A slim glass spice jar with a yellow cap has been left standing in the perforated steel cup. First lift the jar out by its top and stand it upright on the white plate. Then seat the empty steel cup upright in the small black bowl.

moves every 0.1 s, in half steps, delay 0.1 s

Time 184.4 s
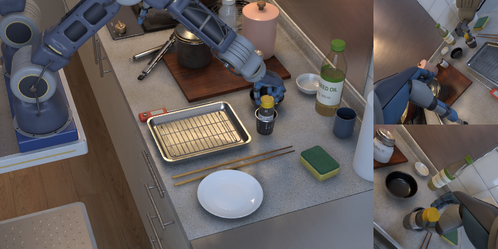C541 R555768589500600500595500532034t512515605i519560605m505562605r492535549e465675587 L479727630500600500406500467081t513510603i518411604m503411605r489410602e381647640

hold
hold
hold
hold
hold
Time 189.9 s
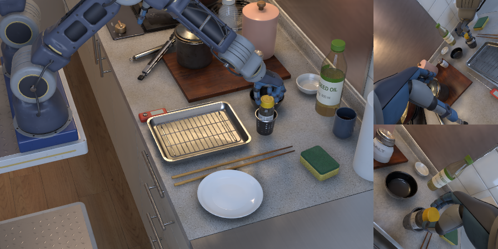C541 R555768589500600500595500532034t512515605i519560605m505562605r492535549e465675587 L479727630500600500406500467081t513510603i518411604m503411605r489410602e381647640

hold
hold
hold
hold
hold
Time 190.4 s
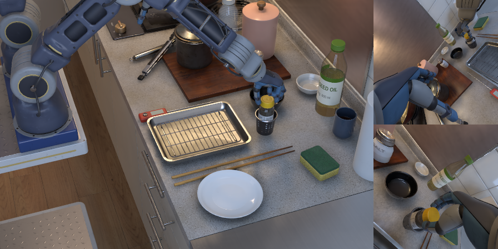C541 R555768589500600500595500532034t512515605i519560605m505562605r492535549e465675587 L479727630500600500406500467081t513510603i518411604m503411605r489410602e381647640

hold
hold
hold
hold
hold
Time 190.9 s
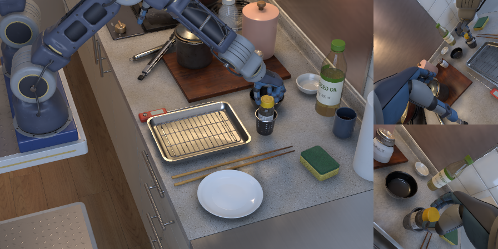C541 R555768589500600500595500532034t512515605i519560605m505562605r492535549e465675587 L479727630500600500406500467081t513510603i518411604m503411605r489410602e381647640

hold
hold
hold
hold
hold
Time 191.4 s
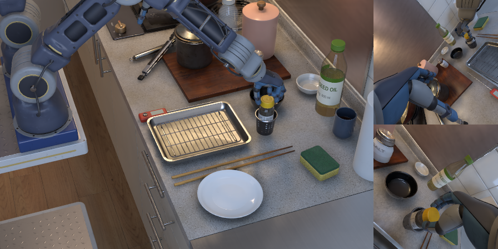C541 R555768589500600500595500532034t512515605i519560605m505562605r492535549e465675587 L479727630500600500406500467081t513510603i518411604m503411605r489410602e381647640

hold
hold
hold
hold
hold
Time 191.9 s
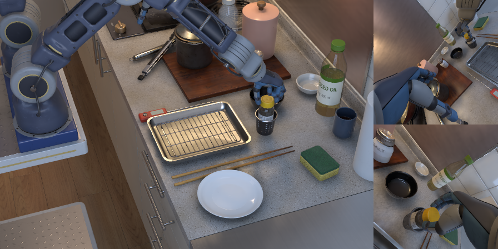C541 R555768589500600500595500532034t512515605i519560605m505562605r492535549e465675587 L479727630500600500406500467081t513510603i518411604m503411605r489410602e381647640

hold
hold
hold
hold
hold
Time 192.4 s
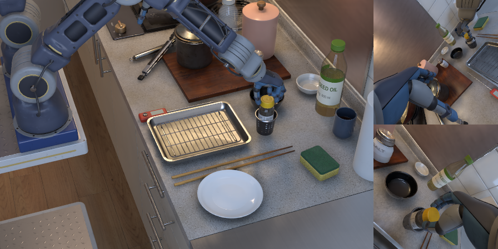C541 R555768589500600500595500532034t512515605i519560605m505562605r492535549e465675587 L479727630500600500406500467081t513510603i518411604m503411605r489410602e381647640

hold
hold
hold
hold
hold
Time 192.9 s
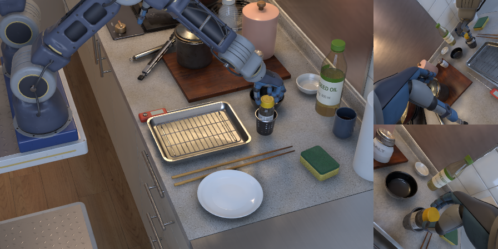C541 R555768589500600500595500532034t512515605i519560605m505562605r492535549e465675587 L479727630500600500406500467081t513510603i518411604m503411605r489410602e381647640

hold
hold
hold
hold
hold
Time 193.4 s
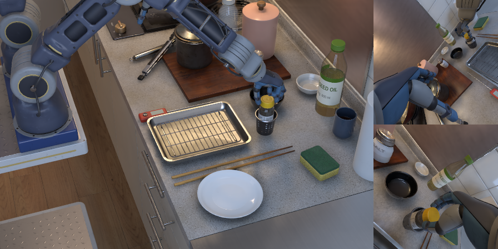C541 R555768589500600500595500532034t512515605i519560605m505562605r492535549e465675587 L479727630500600500406500467081t513510603i518411604m503411605r489410602e381647640

hold
hold
hold
hold
hold
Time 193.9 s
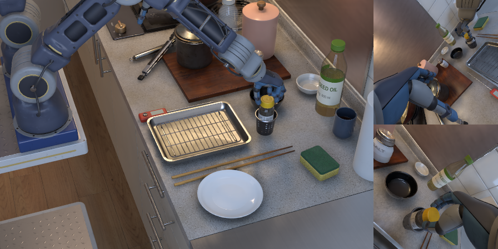C541 R555768589500600500595500532034t512515605i519560605m505562605r492535549e465675587 L479727630500600500406500467081t513510603i518411604m503411605r489410602e381647640

hold
hold
hold
hold
hold
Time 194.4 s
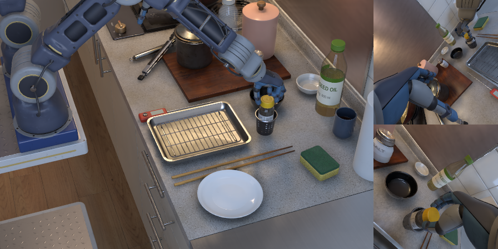C541 R555768589500600500595500532034t512515605i519560605m505562605r492535549e465675587 L479727630500600500406500467081t513510603i518411604m503411605r489410602e381647640

hold
hold
hold
hold
hold
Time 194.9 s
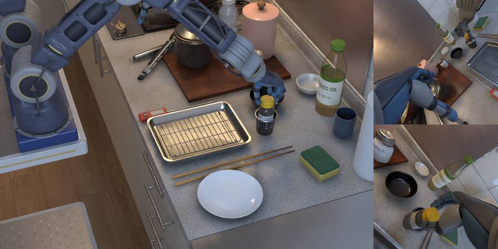C541 R555768589500600500595500532034t512515605i519560605m505562605r492535549e465675587 L479727630500600500406500467081t513510603i518411604m503411605r489410602e381647640

hold
hold
hold
hold
hold
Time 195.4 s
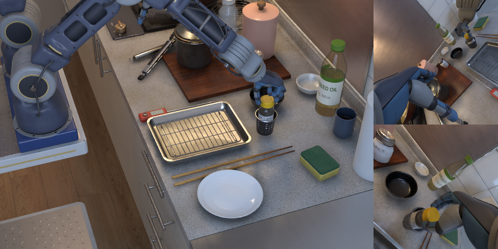C541 R555768589500600500595500532034t512515605i519560605m505562605r492535549e465675587 L479727630500600500406500467081t513510603i518411604m503411605r489410602e381647640

hold
hold
hold
hold
hold
